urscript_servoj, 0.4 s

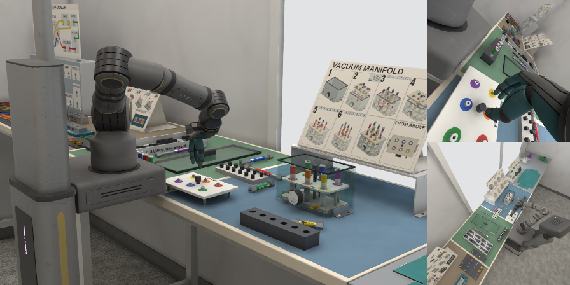R joints 125 54 87 131 -22 63 -95, 267 -125 102, 0 0 -100, 26 97 0, 29, tips 13 19 104, 18 60 105, 3 60 105. Torso joints 583. Base. Camera -721 -1450 553, 60 76 -23, 78 -62 0
servoj([2.1833, 0.9495, 1.5117, 2.2841, -0.3827, 1.0936, -1.6614])
rq_move(164)
set_thumb([0.013, 0.019, 0.104])
set_index([0.018, 0.060, 0.105])
set_middle([0.003, 0.060, 0.105])
set_torso([0.583])
set_base([0.000, 0.000, 0.0000])

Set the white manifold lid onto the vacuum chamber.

servoj([2.1276, 0.9765, 1.4044, 2.2895, -0.4392, 1.0264, -1.6806])
set_middle([0.003, 0.061, 0.105])
set_base([0.000, 0.000, -0.0003])
